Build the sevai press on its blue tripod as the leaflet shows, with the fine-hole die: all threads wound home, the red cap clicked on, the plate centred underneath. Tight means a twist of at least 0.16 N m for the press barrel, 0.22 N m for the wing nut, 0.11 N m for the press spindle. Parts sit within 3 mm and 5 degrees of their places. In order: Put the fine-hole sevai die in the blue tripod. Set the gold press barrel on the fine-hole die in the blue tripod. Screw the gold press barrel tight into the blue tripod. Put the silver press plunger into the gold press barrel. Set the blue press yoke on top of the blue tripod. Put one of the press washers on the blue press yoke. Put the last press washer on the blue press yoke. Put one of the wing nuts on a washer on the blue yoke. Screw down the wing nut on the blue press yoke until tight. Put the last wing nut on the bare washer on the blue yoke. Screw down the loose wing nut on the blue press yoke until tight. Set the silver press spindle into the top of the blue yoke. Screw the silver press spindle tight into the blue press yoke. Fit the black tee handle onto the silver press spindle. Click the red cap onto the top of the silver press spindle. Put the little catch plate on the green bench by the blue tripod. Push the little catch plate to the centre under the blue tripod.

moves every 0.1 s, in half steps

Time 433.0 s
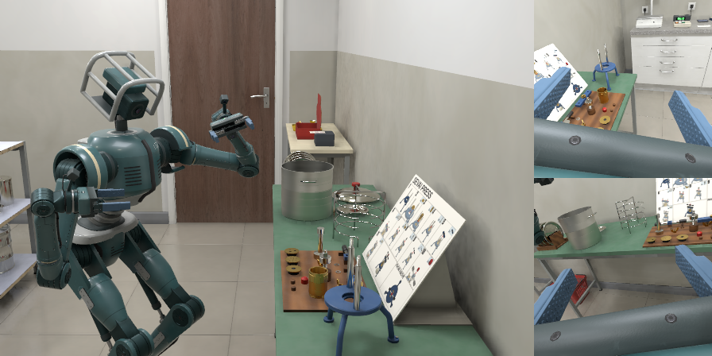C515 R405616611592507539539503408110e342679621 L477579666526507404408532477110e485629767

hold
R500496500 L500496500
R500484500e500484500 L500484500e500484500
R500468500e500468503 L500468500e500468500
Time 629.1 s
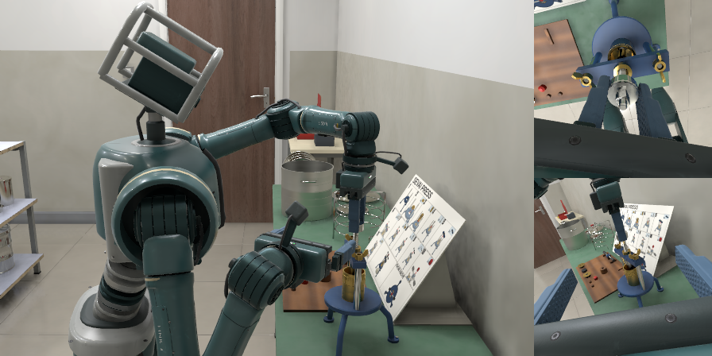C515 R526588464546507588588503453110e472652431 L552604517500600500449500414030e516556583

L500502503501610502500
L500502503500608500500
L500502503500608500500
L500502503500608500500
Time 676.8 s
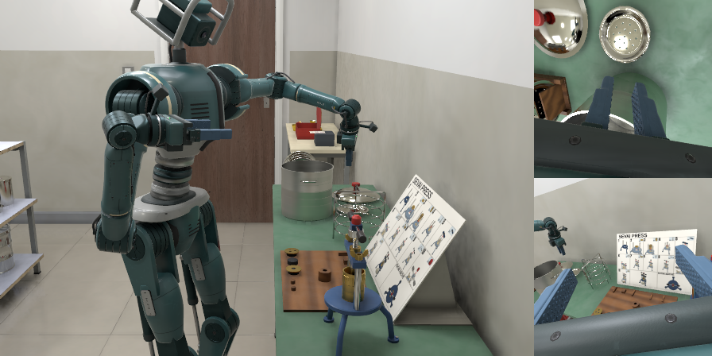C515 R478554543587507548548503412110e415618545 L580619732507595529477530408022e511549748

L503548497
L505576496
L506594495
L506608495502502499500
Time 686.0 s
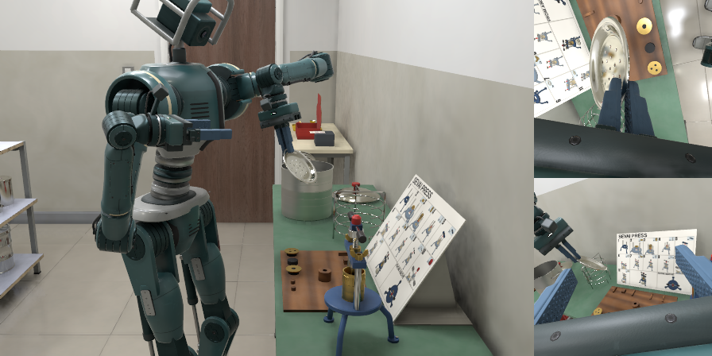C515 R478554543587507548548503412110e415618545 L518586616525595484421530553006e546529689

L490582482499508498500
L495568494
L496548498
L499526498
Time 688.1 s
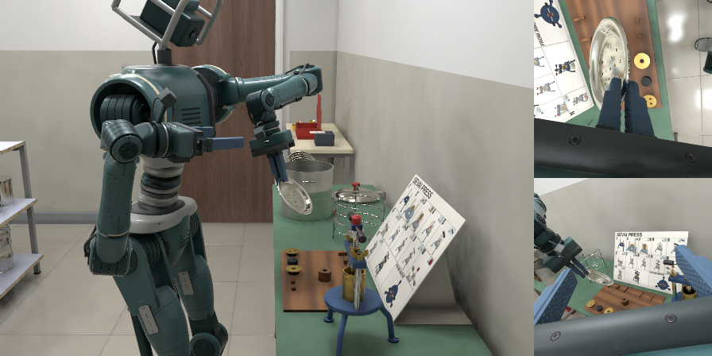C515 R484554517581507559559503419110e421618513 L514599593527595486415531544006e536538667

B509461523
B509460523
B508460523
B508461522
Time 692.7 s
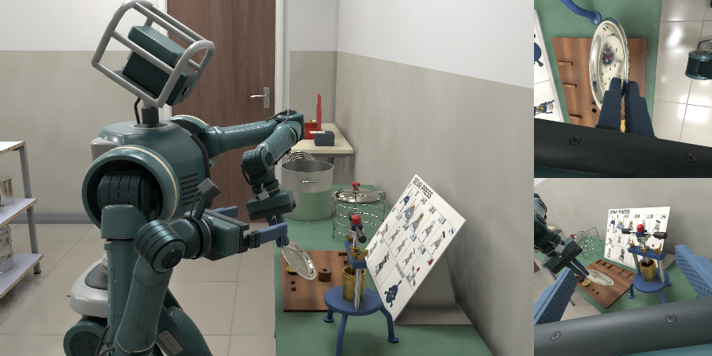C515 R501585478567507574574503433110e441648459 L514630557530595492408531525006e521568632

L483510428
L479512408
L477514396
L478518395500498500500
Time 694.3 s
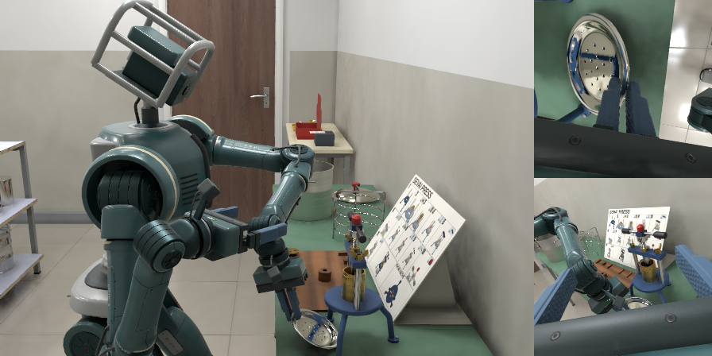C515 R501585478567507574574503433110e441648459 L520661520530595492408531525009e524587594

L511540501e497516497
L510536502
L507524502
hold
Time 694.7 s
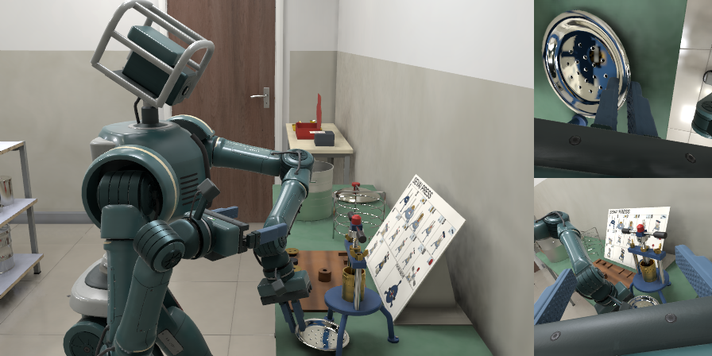C515 R501585478567507574574503433110e440648459 L522667520531595492408532525011e524590593

hold
hold
L500504500
L500506500
L498510501
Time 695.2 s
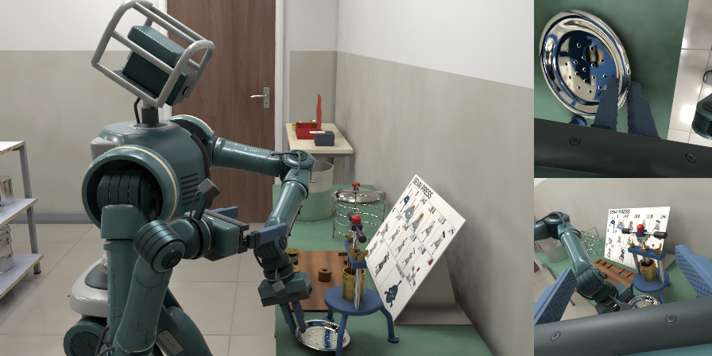C515 R501585478567507574574503433110e440648459 L522668520531595492408532525012e524590593

L498510501
L498510501
L500510500
L500512500
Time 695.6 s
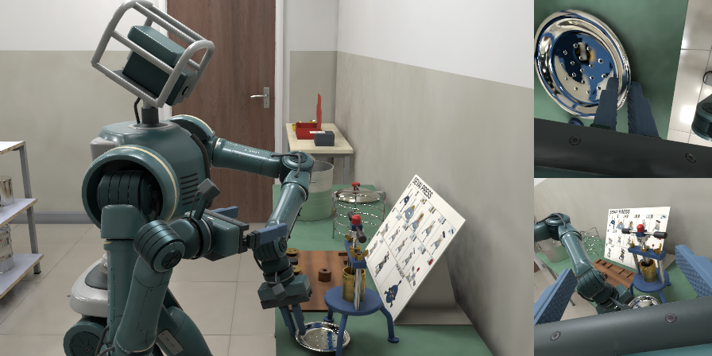C515 R501585478567507574574503433110e440648459 L522670520530595492408532525012e524591593

L500512500
L500500500500500500500
hold
hold
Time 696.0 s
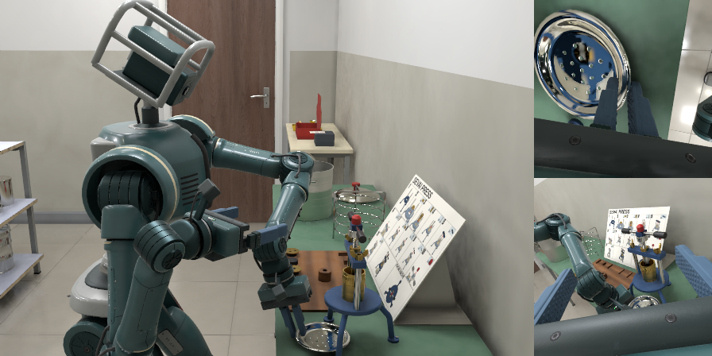C515 R501585478567507574574503433110e440648459 L522670520531595492409532525012e524591593

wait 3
L498498501
L498498501501500504514
L500498503500500503510
L501500502501500502500
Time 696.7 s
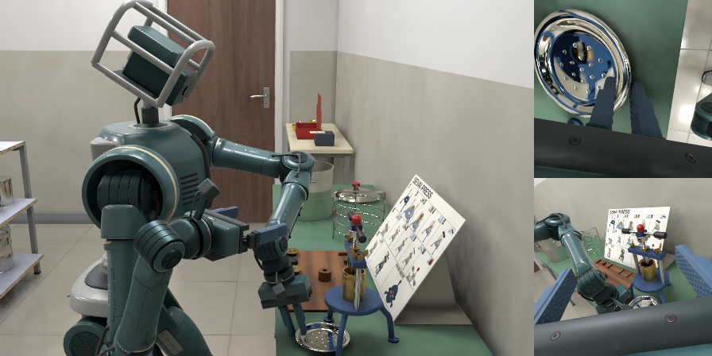C515 R501585478567507574574503433110e440648459 L522669521530595492408531525022e524591594

hold
hold
hold
L494482500499496498540
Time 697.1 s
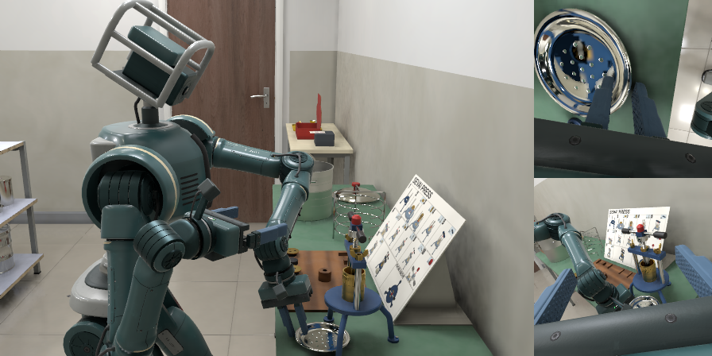C515 R501585478567507574574503433110e440648459 L522669521529595492408530525022e524591593

L490468498496488498540
L492474497489468496540
L497490497485446495540
L499500496479432491540
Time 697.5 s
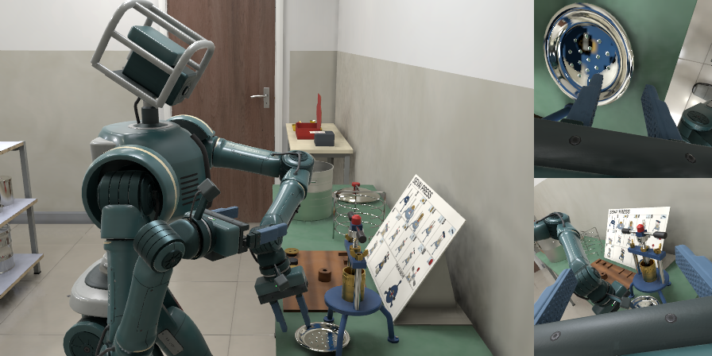C515 R501585478567507574574503433110e440648459 L521665520534594493406534502049e524591593

L498498494474426491540
L498498494471424491532
L498500494470422489500
L498500494467422489500
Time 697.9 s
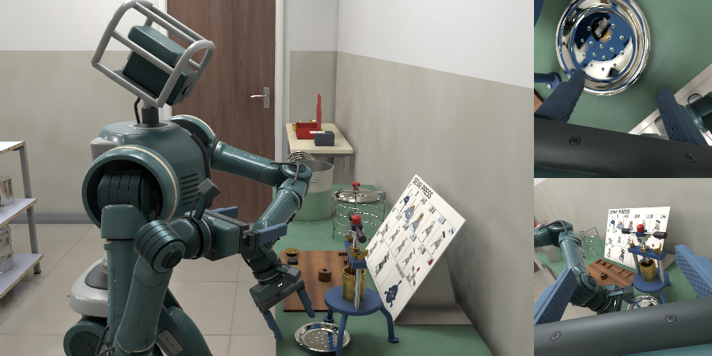C515 R501585478567507574574503433110e440648459 L521664519543590495423534446085e522598591

L498498494466424487500
L498498494463426487500
L498498494461428486500e490518485
L499498496463434487500e496494477
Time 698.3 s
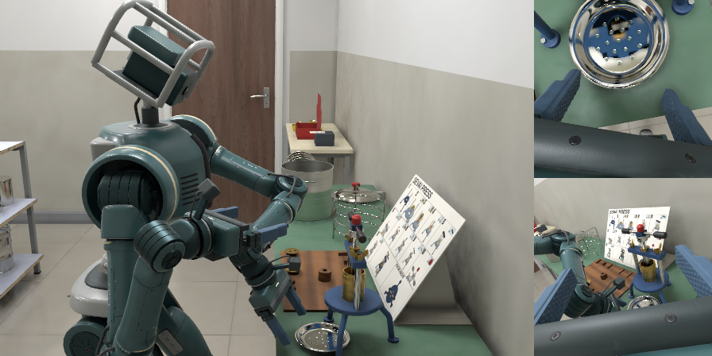C515 R501585478567507574574503433110e440648459 L520664518553585498467519408090e519606588

L500498494466444487500e498488476
L502508496474460488500e496494480
L503516497484474487500e496494480
L507522499491488487500e496498483
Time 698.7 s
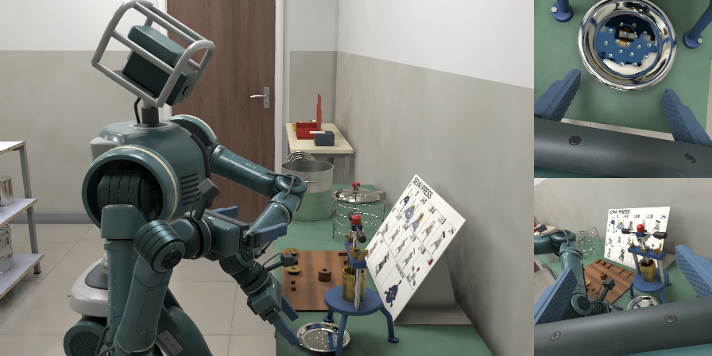C515 R501585478567507574574503433110e440648459 L520666517561580500498501400090e518604583

L513522500497496487500
L521514500499500490500
L527506501501500492500
L535500501501500492500
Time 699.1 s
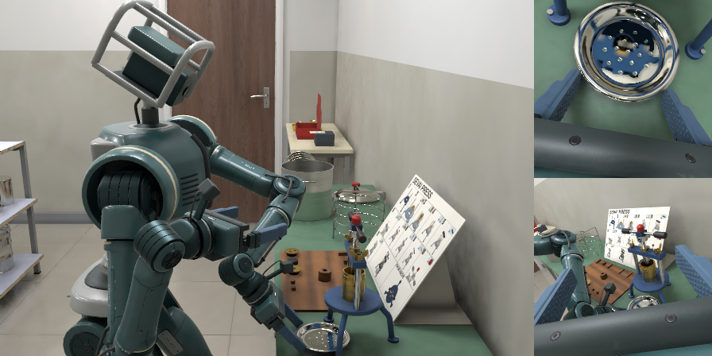C515 R501585478567507574574503433110e441649459 L525669517567574500500500400090e517604582

L538500502500500494500
L538500502499500496500
L537500500500500497500
L534500500
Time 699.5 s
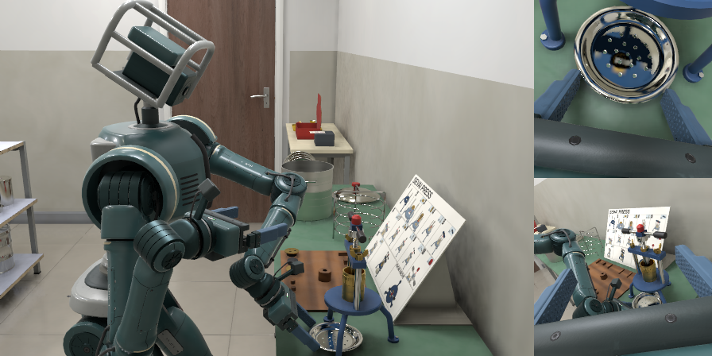C515 R501585478567507574574503433110e441649459 L532669517570572500500500400090e518603583

L531500500
L518500500
hold
hold
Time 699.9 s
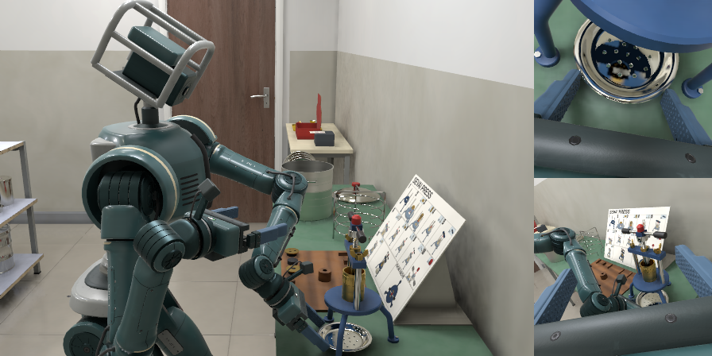C515 R501585478567507574574503433110e441649459 L536668517569572500500500400090e519602584

L506500500
L514500501
L517500501
L513500500
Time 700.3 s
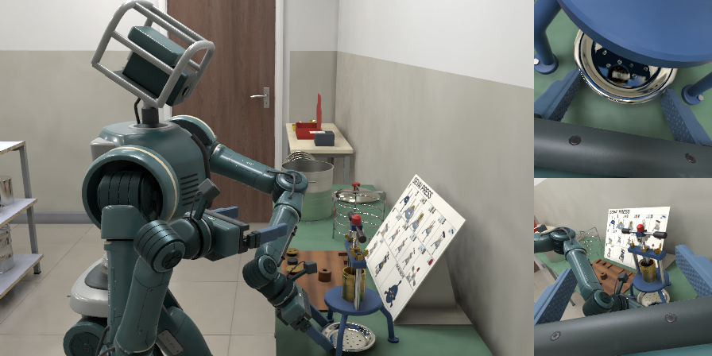C515 R501585478567507574574503433110e441649459 L539668517569572500500500400090e519602585

L511500501
L508500501
L506502500
hold
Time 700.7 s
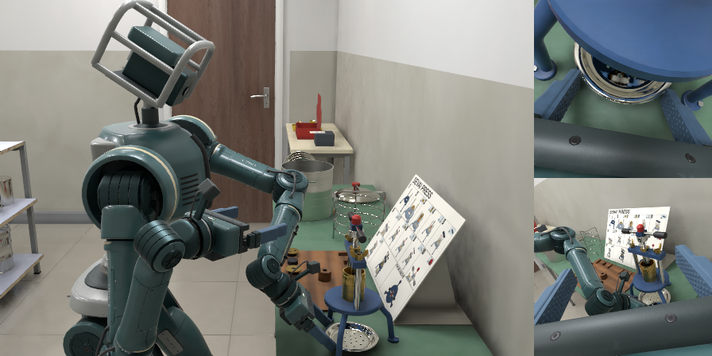C515 R501585478567507574574503433110e441649459 L540668517570572500500500400090e519602585

hold
L480498498
L459494501
L445488500
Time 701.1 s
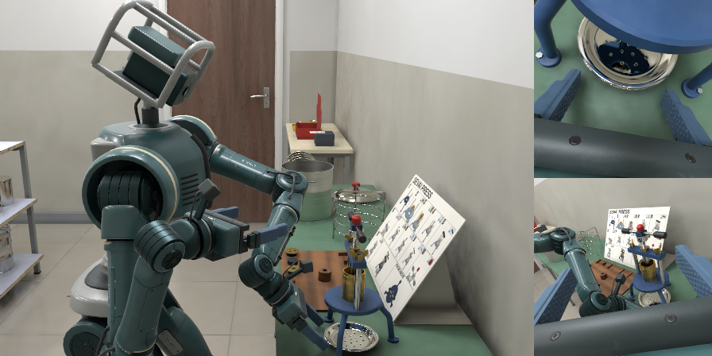C515 R501585478567507574574503433110e441649459 L535668517570572500500500400090e519602585

L442484503
L444474514501500504500e505482496
L451464529501500510500e515456508
L463448550500500516500e524448537
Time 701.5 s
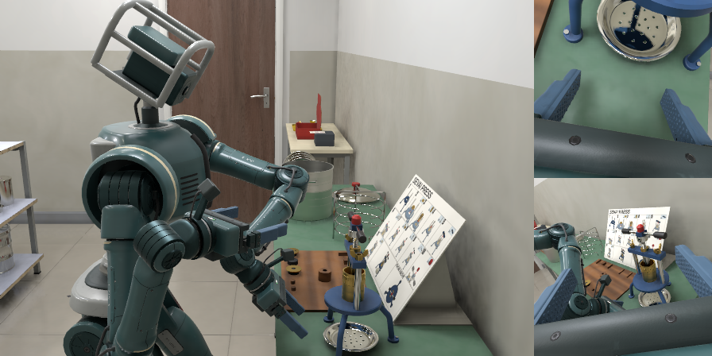C515 R501585478567507574574503433110e441648459 L524661521566575500500500400090e520598584

L471434564500500521500e527452566
L475428572500498524500e525456579
L476426573501498523500
L476432568501500523500
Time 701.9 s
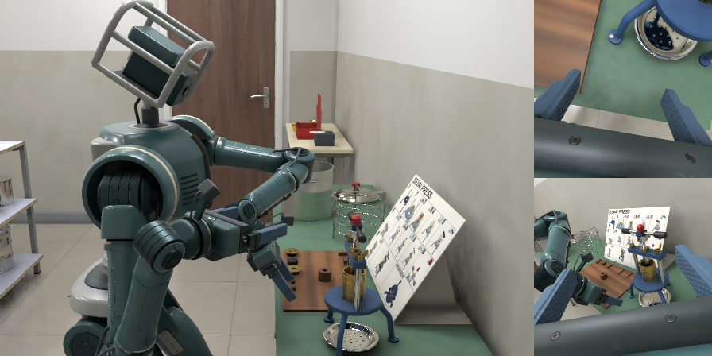C515 R501585478567507574574503433110e441649459 L518646536553585500500499400090e525589599

L480438559501500520500
L485454544502500514500e503460547
L491470529501500510500e502452530
L496484514e501470517
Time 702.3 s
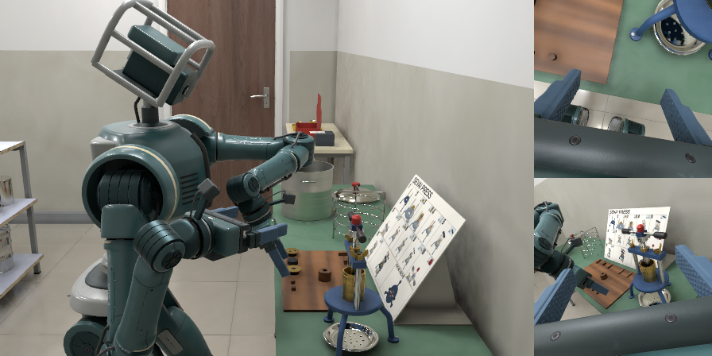C515 R501585478567507574574503433110e440648459 L515638544545589499500500400090e526581610

L500494506e501486507
Le500496500
L500500500
hold
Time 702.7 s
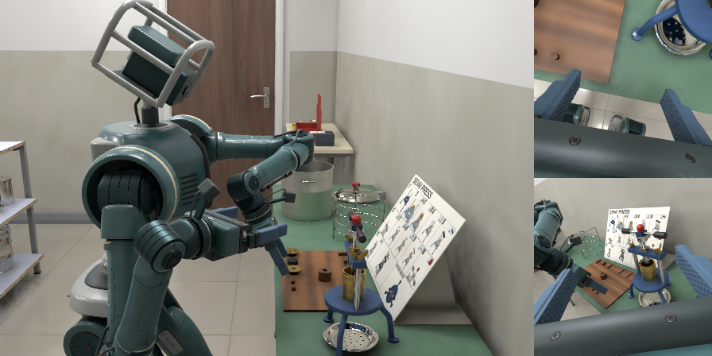C515 R501585478567507574574503433110e440648459 L515637545545589500500500400090e526579611

hold
hold
hold
hold
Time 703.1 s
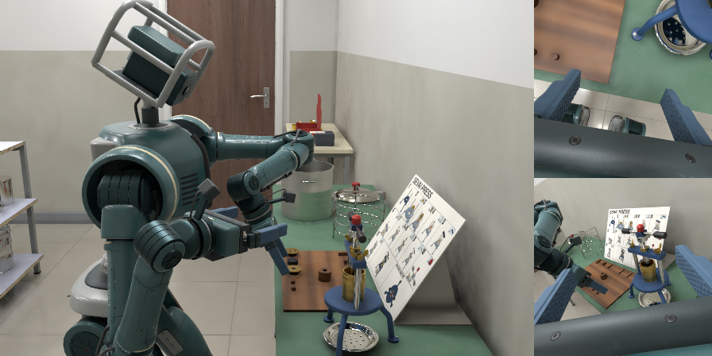C515 R501585478567507574574503433110e440648459 L515637545545589500500500400090e526579611

hold
hold
hold
hold
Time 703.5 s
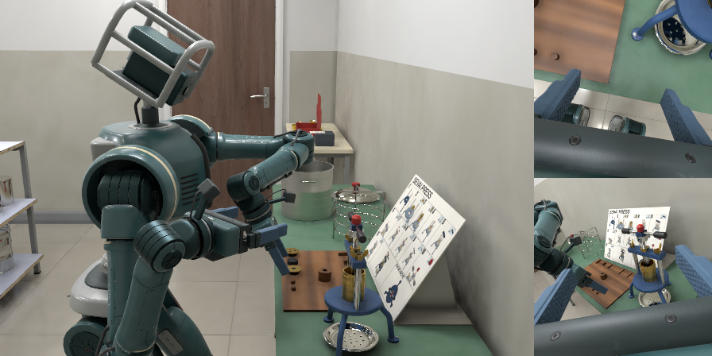C515 R501585478567507574574503433110e440648459 L515637545545589500500500400090e526579611

done
